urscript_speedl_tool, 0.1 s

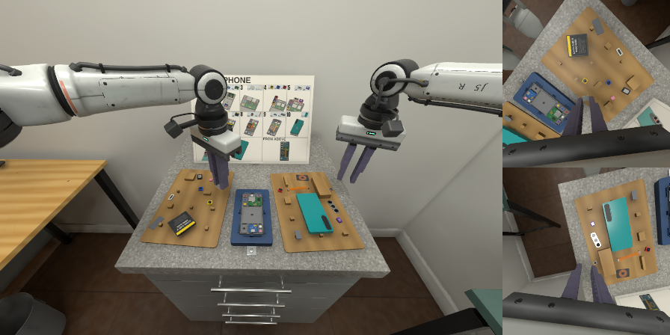R 274 350 378, -1 100 0, -93 -1 36, 22. L -85 358 362, -1 100 0, -75 0 66, 15. Base. Head 0 40. Camera 418, 0 64 77, 100 0 0

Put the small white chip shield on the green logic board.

speedl(in_tool([0.000, 0.000, 0.000, 0.00, 0.00, 0.00]), a=5) # right
rq_move(210) # right
speedl(in_tool([-0.162, -0.193, -0.002, 0.02, -0.03, 1.87]), a=5) # left
rq_move(228) # left
set_base([0.000, 0.000, 0.00])
set_head([0.00, 0.00])
